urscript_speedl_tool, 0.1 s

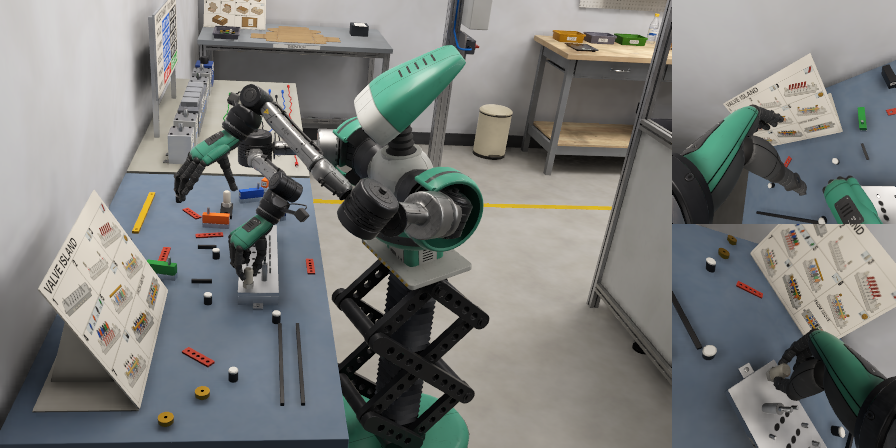R -152 822 1400, 0 100 -1, -81 -1 -58, 7, tips 13 31 124, 17 61 125, 6 45 69, -10 42 62, -22 41 56. L -238 595 1360, 0 100 0, 91 0 42, 96, tips 15 12 123, 21 -106 124, 4 -106 125, -13 -107 122, -28 -104 102. Base. Camera 897, 3 44 90, 100 -7 0

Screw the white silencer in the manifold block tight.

speedl(in_tool([0.000, 0.000, 0.000, 0.00, 0.00, 0.00]), a=5) # right
rq_move(255) # right
set_thumb([-0.042, -0.206, 0.058]) # right
set_index([-0.032, 0.189, 0.069]) # right
set_middle([0.000, 0.000, 0.000]) # right
set_ring([0.000, 0.000, 0.000]) # right
set_little([0.000, 0.000, 0.000]) # right
speedl(in_tool([0.000, 0.000, 0.000, 0.00, 0.00, 0.00]), a=5) # left
rq_move(0) # left
set_thumb([0.000, 0.000, 0.000]) # left
set_index([0.000, 0.000, 0.000]) # left
set_middle([0.000, 0.000, 0.000]) # left
set_ring([0.000, 0.000, 0.000]) # left
set_little([0.000, 0.000, 0.000]) # left
set_base([0.000, 0.000, 0.00])
